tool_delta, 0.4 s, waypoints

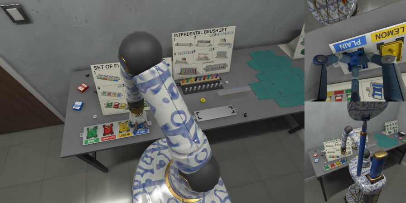R -73 781 359, -1 100 1, -82 -1 57, 22, tips 0 -21 133, 16 9 133, -16 9 133. Base. Head -10 57. Camera 801, 0 83 55, 100 0 0

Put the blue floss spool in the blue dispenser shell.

R500500499500500500510t500494500i506504500m494504500 B500501500
